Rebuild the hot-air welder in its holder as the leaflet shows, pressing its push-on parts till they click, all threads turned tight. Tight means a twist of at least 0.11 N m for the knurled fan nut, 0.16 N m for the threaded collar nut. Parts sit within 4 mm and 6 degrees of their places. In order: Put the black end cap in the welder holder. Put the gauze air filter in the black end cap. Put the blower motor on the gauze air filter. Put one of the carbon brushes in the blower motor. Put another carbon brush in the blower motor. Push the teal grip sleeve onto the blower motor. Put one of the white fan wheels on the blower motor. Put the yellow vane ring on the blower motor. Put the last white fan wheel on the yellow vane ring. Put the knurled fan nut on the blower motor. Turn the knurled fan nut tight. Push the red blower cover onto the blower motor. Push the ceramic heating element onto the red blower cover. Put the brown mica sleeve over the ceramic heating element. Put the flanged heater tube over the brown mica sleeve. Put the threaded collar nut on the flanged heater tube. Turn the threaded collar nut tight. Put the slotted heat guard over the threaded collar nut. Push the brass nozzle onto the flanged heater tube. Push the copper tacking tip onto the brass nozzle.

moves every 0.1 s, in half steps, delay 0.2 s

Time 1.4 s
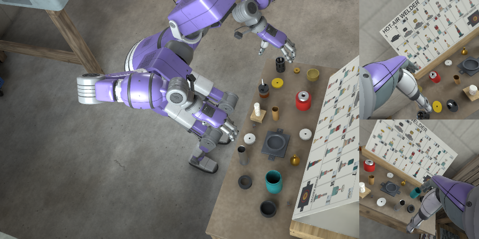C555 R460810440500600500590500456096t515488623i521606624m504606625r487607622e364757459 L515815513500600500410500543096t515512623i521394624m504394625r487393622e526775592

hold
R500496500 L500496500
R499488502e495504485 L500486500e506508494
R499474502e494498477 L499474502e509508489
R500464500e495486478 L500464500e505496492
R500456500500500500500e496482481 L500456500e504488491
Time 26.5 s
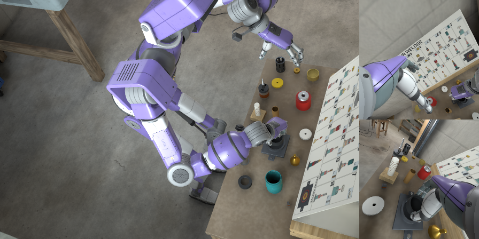C555 R506863454502600501565497576050t515513624i523578625m506579625r490543556e422828413 L516771473500600500406500535096t515512623i523394624m506394625r490460566e519753546

R500508500
hold
hold
Rt500523496i499491499
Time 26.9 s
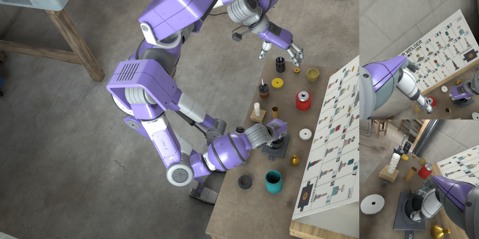C555 R506866454503600502565497576050t516513624i523577625m506579625r490543556e422828413 L516771473500600500406500535096t515512623i523394624m506394625r490460566e519753546

hold
R500504500
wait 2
R500488500
R500472500
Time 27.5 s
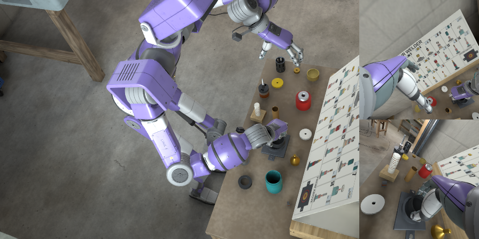C555 R506866454503600502565497576049t515514624i523577625m506579625r490543556e421828413 L516771473500600500406500535096t515512623i523394624m506394625r490460566e519753546

R500464500
R500468500
R500478500
R500490500
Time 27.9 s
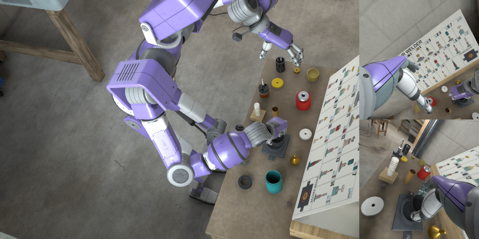C555 R506860454503600502565497576049t515514624i523577625m506580626r490543556e423827412 L516771473500600500406500535096t515512623i523394624m506394625r490460566e519753546

R500496500
hold
hold
R500500500
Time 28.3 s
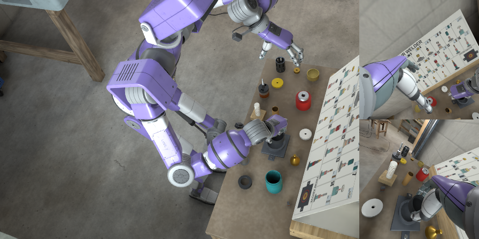C555 R506858454503600502565497576049t515514624i523577625m506580626r490543556e423827411 L516771473500600500406500535096t515512623i523394624m506394625r490460566e519753546

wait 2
R492514497499500502500
R486530496496500502500
R488532497t500523496m501489497
R496526500
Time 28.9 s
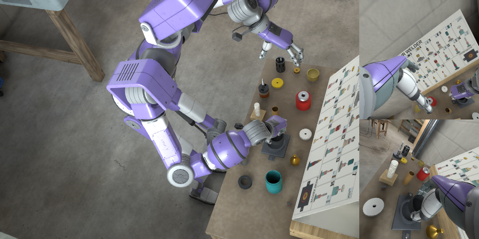C555 R505861454502600501565498576049t515514624i523577625m506580626r490543556e422827411 L516771473500600500406500535096t515512623i523394624m506394625r490460566e519753546

R499520502
R499516502
hold
hold
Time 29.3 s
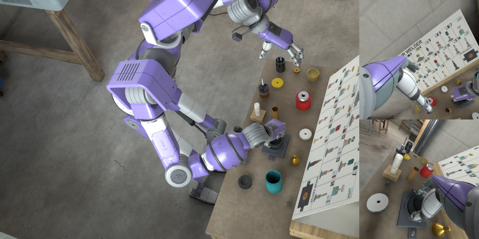C555 R504866454502600500565499576049t514514624i523577625m507580625r490543556e420828412 L516771473500600500406500535096t515512623i523394624m506394625r490460566e519753546

hold
R500504500
R500506500
R500504500
hold
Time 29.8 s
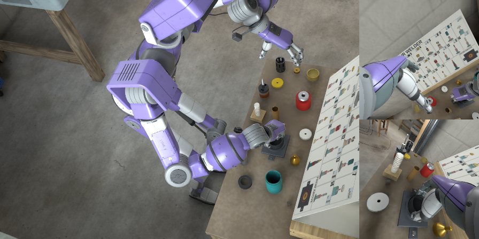C555 R504867454502600500565499576049t514514624i523577625m507580625r490543556e420828412 L516771473500600500406500535096t515512623i523394624m506394625r490460566e519753546

hold
R500502500
R500504500t503522496
hold
hold
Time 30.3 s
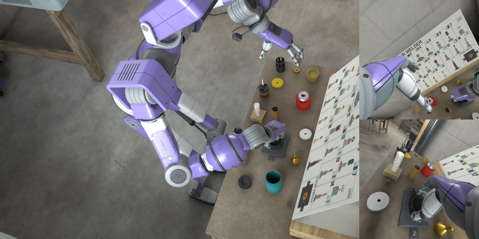C555 R504868454502600500565499576049t514514624i523577625m507580625r490543556e420828412 L516771473500600500406500535096t515512623i523394624m506394625r490460566e519753546

hold
R500502500
hold
R500504500
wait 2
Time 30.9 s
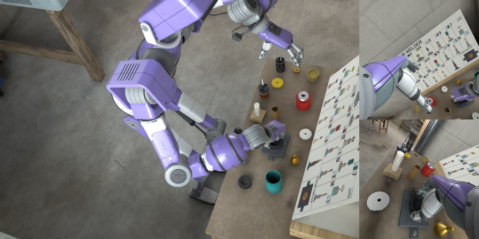C555 R504868454502600500565499576049t515514624i523577625m507580625r490543556e420828412 L516771473500600500406500535096t515512623i523394624m506394625r490460566e519753546

R500502500t501511499i499496500m500494499 L509510513500504500500t500495501i501509501m500506500e498500525
R500500500t500499500i500499500m500499500 L517524525500508500500t500489501i501514501m500511500e497510548
Ri500501500m500501500 L526550541500516500500t500489501i500512501m500512500
Rt500499500i500502500m500502500 L531574548500522500500t500494500i500505500m500505500
Rt500499500i500502500m500502500 L535588556500530500500t500495500i500502500m500505500
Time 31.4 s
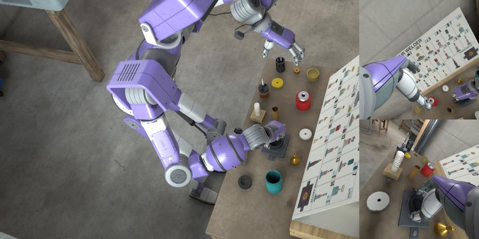C555 R504868454502600500565499576052t515512624i524578626m507581626r490543556e420828412 L520777478500600500409500541082t515503624i524407625m506404625r490460566e519757556

R500496500t500498500i500503500m500503500 L539600561500536500500t500494501i500503500
R499480497t500493500i500509500m500509500r500499504 L539602561498540499500t500481500i499509500m500510499r500499498
R499464490t500492500i500510500m500508500r500499505 L539606561498544499500t500497500i500501500m500501500r500499500e435540608
R494450465500502500500t500494500m500505500r500499505 L538604560498548499500t500503499i500497500
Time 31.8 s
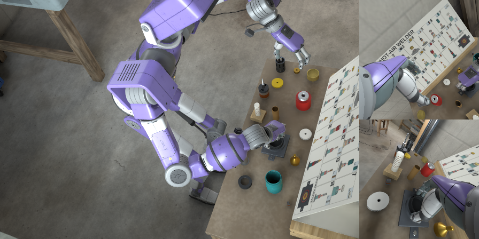C555 R504866454502600500565499576059t515509624i524582626m507585626r490542557e420828412 L528798491500600500423500563068t515494625i524412626m506410625r490460566e511771579

R487444435502506501500r500499505e486478463 L539602558498548499500r500500501
R482442410501508503500r500499505e478472453 L539604558498548499500t500505500
R481440393499510502500r500499504 L540606559500548500500
R483440387499510502500 L539604558500546500500
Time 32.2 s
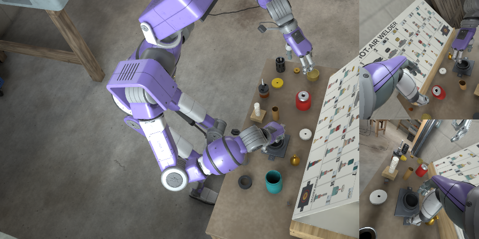C555 R502854441502600500568499573071t515504624i524590626m507590626r490541564e417823404 L536821503500600499450501587073t515496624i524409626m506409625r490459566e499776595

R480444383501510503500 L539604558498544499500
R480444380501510503500 L539606561498542499500
R481448388501510503500 L537600557498538499500
R483450394499510502500 L534592550500532500500
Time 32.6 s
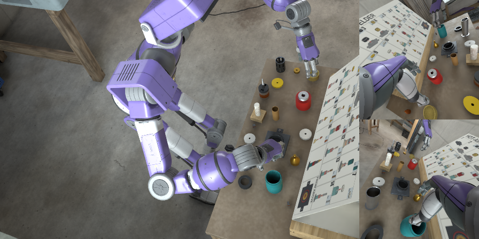C555 R497841416501600500573499568072t515503624i524590626m507590626r490540566e411813393 L545843516500600498481502598074t515497625i524409626m506409625r490459566e496782596

R485458409499508502500 L528578542501524498500
R489472436 L519554529501514498500
R492480457500502500500 L513536520501508498500e506510487
R495488475500502500500 L509520513501506498500
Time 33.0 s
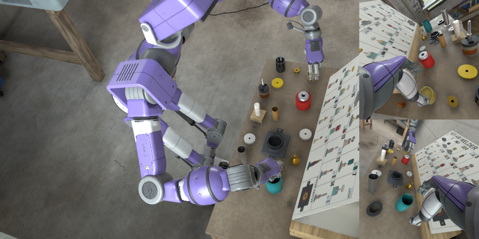C555 R494832397500600500577500564072t515503624i524590626m507590626r490540566e408805387 L551860525499600498499502600074t515497625i524409626m506409625r490459566e497790591

R499496487 L505510508
R500498496
R500500500
hold
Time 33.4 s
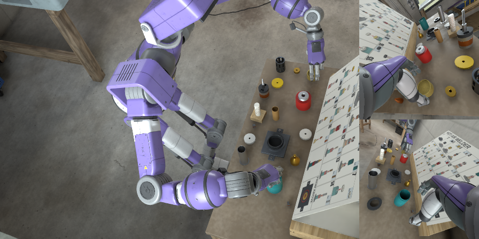C555 R493831393500600501577500563072t515503624i524590626m507590626r490540566e408803386 L552863527500600498502502600074t515497625i524409626m506409625r490459566e498790590

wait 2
L502516501t500496500i500504500m500505500
R500500500 L502532501
L500532500t500496500i500504500m500505500
L502520501t500496500i500504500m500505500
